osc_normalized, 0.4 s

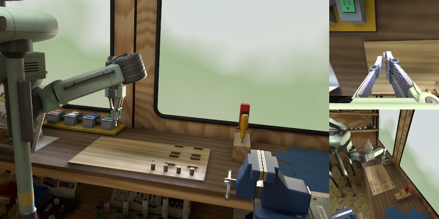R 691 11 130, -1 0 -100, 30 -96 0, 8. Base. Camera -422 -911 529, 84 49 -24, 52 -86 4

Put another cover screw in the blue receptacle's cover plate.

[0.184, 0.561, 0.032, 0.000, 0.000, 0.000, 1.00, 0.000, 0.000, 0.000]
